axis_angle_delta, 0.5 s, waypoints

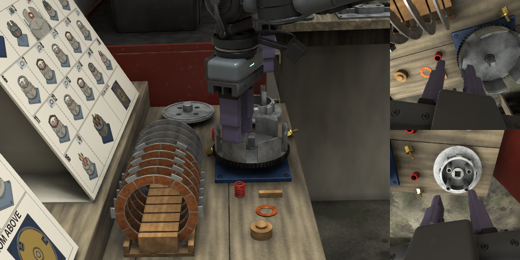R 411 -250 121, 0 0 -100, 26 -97 0, 40. L 463 15 96, 0 -1 -100, -44 -90 1, 31. Base. Camera 472 873 468, 6 -92 -40, -100 -5 -5

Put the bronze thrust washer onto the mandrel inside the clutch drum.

right position: 0.0 0.1 0.0
left position: -3.0 6.4 -0.5; rotation: 0.01 0.00 1.00 20.6; gripper: 4.2
base: 0.0 0.0 0.0
